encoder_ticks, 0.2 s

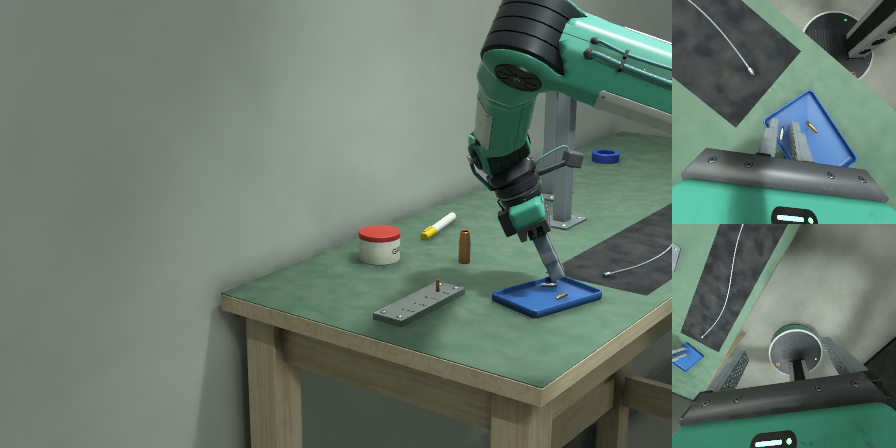R joints 116 12 -91 80 -66 98 -111, 577 24 311, 0 0 -100, 0 -100 0, 110. L joints -40 117 10 96 140 -62 72, 496 477 34, -11 -41 -90, -97 26 0, 18. Torso joints 581. Camera -1054 969 599, 95 -10 -29, -11 -99 -1
3364,2183,1008,2956,1298,3164,789,110,1594,3381,2162,3136,3636,1343,2862,18,581

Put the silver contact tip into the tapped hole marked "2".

3364,2183,1008,2956,1298,3164,789,110,1598,3379,2159,3139,3634,1343,2863,18,581
